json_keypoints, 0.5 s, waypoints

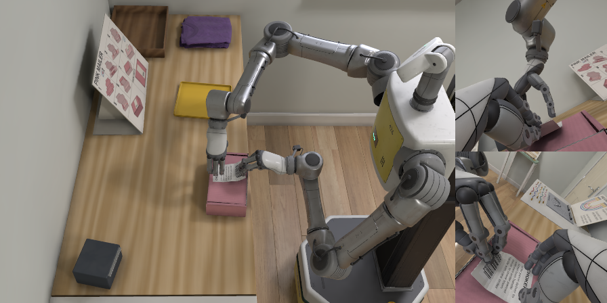R 638 -57 881, 0 -2 -100, 12 99 -2, 30, tips 15 27 135, 25 74 135, 6 74 135, -11 74 132. L 557 -51 882, 79 -8 -61, -62 -8 -78, 0, tips 17 -42 134, 25 -53 135, 7 -55 133, -11 -49 131. Base. Camera 687 1075 2292, -4 -65 -76, -100 3 3
{"right": {"points": [638.3, -55.7, 1001.2, 634.8, -82.4, 881.6, 641.1, -32.6, 880.8], "thumb": [14.7, 27.4, 134.6], "index": [24.7, 73.9, 135.4], "middle": [6.3, 73.8, 135.2], "ring": [-11.0, 74.4, 131.6]}, "left": {"points": [462.2, -41.3, 955.7, 550.4, -51.6, 874.3, 562.7, -50.0, 890.0], "thumb": [17.1, -41.8, 133.6], "index": [24.9, -52.8, 135.1], "middle": [6.8, -54.8, 133.3], "ring": [-11.2, -49.3, 130.6]}, "base": [0.0, 0.0, 0.000]}

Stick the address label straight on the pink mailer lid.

{"right": {"points": [639.6, -56.5, 985.7, 636.2, -82.9, 866.0, 642.3, -33.6, 865.3], "thumb": [14.6, 27.0, 134.0], "middle": [6.3, 73.2, 135.5]}, "left": {"points": [462.4, -41.3, 955.7, 550.5, -51.6, 874.3, 562.9, -50.0, 890.0], "thumb": [11.2, -57.0, 127.9], "index": [24.2, -49.2, 133.9], "middle": [6.3, -50.0, 130.6], "ring": [-11.1, -48.7, 129.8]}, "base": [0.1, 0.1, 0.000]}
